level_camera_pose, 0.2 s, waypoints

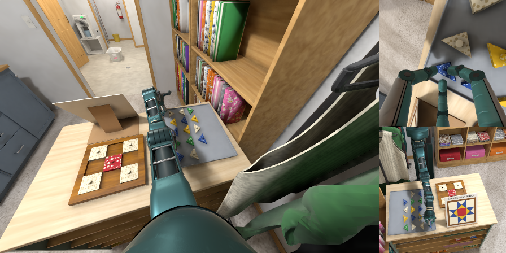R -200 536 655, -3 97 26, 10 26 -96, 24, tips 0 -21 152, 18 10 152, -17 10 152. Base. Camera 1421, 0 72 69, 100 0 0
R450634414497597526510526404024t500500500i500500500m500500500 B500500500

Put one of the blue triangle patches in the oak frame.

Rm501500500
